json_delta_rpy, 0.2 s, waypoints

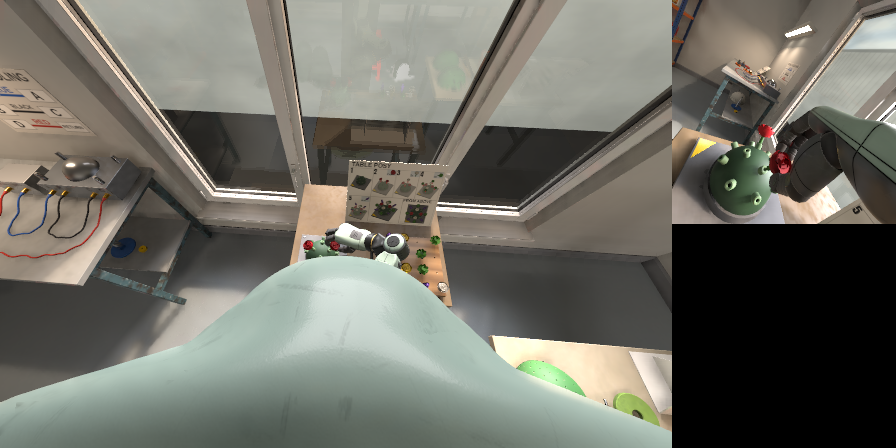R 457 27 132, 15 39 -91, 40 82 42, 33, tips 19 29 148, 31 81 150, 7 80 149, -14 52 67. Base. Camera 96 4 943, 49 3 -87, 6 -100 0

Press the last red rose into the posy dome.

{"arm": {"position": {"x": -0.3, "y": 2.6, "z": -5.3}, "grip": 0.16, "thumb": {"thumb_x": 3.3, "thumb_y": 32.9, "thumb_z": -10.1}, "index": {"index_x": -2.6, "index_y": -17.0, "index_z": -5.0}, "middle": {"middle_x": -0.2, "middle_y": -14.9, "middle_z": -5.9}, "ring": {"ring_x": 0.0, "ring_y": 0.0, "ring_z": -0.1}}}
